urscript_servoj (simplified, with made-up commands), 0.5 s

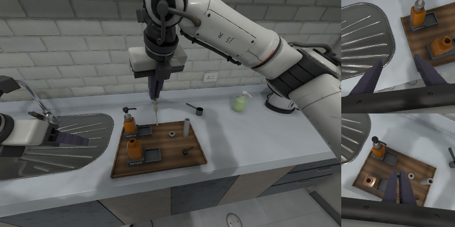R joints 104 21 -70 96 -101 100 61, 520 -37 1178, 48 10 -87, 22 -98 1, 7. L joints 92 70 -72 133 -101 84 51, 451 246 1075, 52 -10 -85, -19 -98 0, 80. Torso joints 382. Base. Camera 155 -18 1365, 78 -17 -60, -21 -98 0
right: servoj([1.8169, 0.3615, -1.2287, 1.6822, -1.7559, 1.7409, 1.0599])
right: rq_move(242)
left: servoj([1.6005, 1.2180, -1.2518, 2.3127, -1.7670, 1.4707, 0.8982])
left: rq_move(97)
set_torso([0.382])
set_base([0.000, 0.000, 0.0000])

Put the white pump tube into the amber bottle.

right: servoj([1.8589, 0.1195, -1.2626, 1.6013, -1.7530, 1.7101, 1.1586])
right: rq_move(247)
left: servoj([1.5997, 1.2171, -1.2522, 2.3116, -1.7679, 1.4709, 0.9013])
